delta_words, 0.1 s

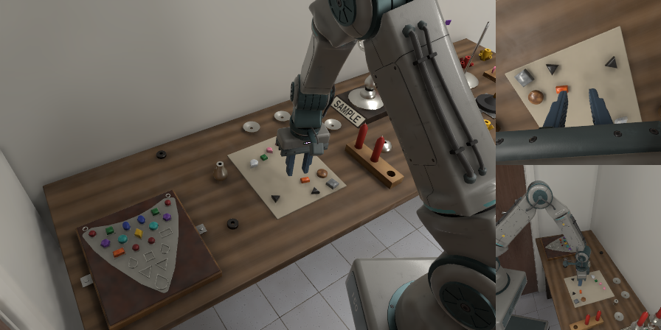R 136 679 657, -1 100 -1, -97 -1 -25, 30. Base. Camera 746, 2 71 70, 100 -2 0

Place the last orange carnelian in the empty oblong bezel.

R right 23 down 16 away 13 tipaway 0 B500500500
